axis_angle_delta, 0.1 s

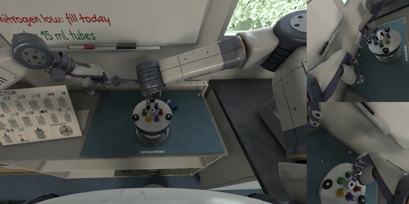R 479 24 1044, 0 0 -100, 100 1 0, 9, tips 15 33 124, 24 57 125, 7 57 125, -11 43 56, -22 42 51. L 473 216 1096, 0 0 -100, -65 76 0, 22, tips 15 -21 125, 15 -73 126, 6 -43 74, -10 -40 66, -21 -39 60. Base. Head 0 50. Camera 127 0 1435, 64 0 -77, 0 -100 0

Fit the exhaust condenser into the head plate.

right position: 0.0 0.0 -0.8; gripper: 0.0; thumb: 0.2 2.0 -0.8; index: -0.2 -1.0 -0.4; middle: -0.1 -1.1 -0.5; ring: 0.0 0.0 0.0; little: 0.0 0.0 0.0
left position: 0.0 0.0 0.0; gripper: 2.2; thumb: 0.0 0.0 0.0; index: 0.0 0.0 0.0; middle: 0.0 0.0 0.0; ring: 0.0 0.0 0.0; little: 0.0 0.0 0.0
base: 0.0 0.0 0.0
